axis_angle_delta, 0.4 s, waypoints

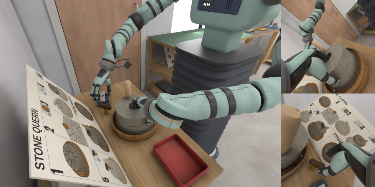R 564 -75 895, 3 8 -100, 91 41 6, 46, tips 12 10 105, 17 68 105, 3 69 105. L 478 96 891, 0 -29 -96, -1 96 -29, 63, tips 13 -1 105, 18 -77 106, 4 -77 105. Base. Camera 681 425 1262, -42 -70 -58, -86 51 1

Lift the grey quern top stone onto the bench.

right position: -1.2 -6.4 0.1; rotation: 0.33 0.00 -0.94 25.2; gripper: 4.6; thumb: 0.0 0.0 0.0; index: 0.0 0.0 0.0; middle: 0.0 0.0 0.0
left position: 0.0 0.0 0.0; gripper: 6.3; thumb: 0.0 0.0 0.0; index: 0.0 0.0 0.0; middle: 0.0 0.0 0.0
base: 0.0 0.0 0.0
